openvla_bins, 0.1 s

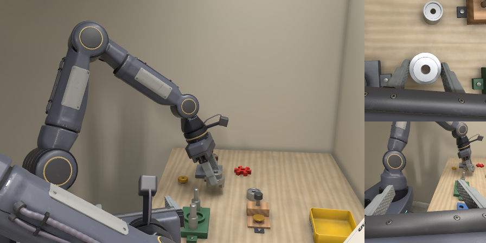R -83 149 744, -22 -16 96, 97 -9 21, 110. L 95 159 1242, 40 90 17, -24 28 -93, 53. Base. Camera 560, 0 -96 -29

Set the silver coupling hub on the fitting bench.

128 128 128 128 128 128 255 128 133 129 128 128 128 100 128 128 128
